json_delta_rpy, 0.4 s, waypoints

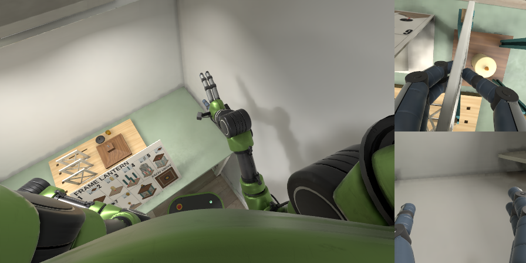R 529 -101 445, 96 25 -8, 7 2 100, 126, tips 0 -75 146, 12 74 147, -12 74 147. L 153 558 178, -16 -11 -98, -48 88 -2, 1, tips 0 10 145, 12 -7 146, -12 -8 146. Base. Head -8 64. Camera 93 -8 977, 43 -6 -90, -14 -99 0

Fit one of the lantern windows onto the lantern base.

{"right": {"position": {"x": 0.1, "y": 0.7, "z": 0.0}, "thumb": {"thumb_x": 0.0, "thumb_y": 0.1, "thumb_z": 0.0}, "index": {"index_x": 0.0, "index_y": -0.1, "index_z": 0.1}, "middle": {"middle_x": 0.0, "middle_y": -0.1, "middle_z": 0.1}}, "left": {"position": {"x": -1.6, "y": -1.2, "z": 7.3}, "rotation": {"roll": -0.2, "pitch": 0.1, "yaw": 0.1}, "grip": 0.00, "thumb": {"thumb_x": 0.0, "thumb_y": -11.4, "thumb_z": -4.6}, "index": {"index_x": 0.0, "index_y": 9.1, "index_z": -3.5}, "middle": {"middle_x": 0.0, "middle_y": 10.8, "middle_z": -4.6}}, "base": {"forward": 0.0, "left": -0.1, "turn_left": 0.0}, "head": {"pan": 0.0, "tilt": -0.2}}
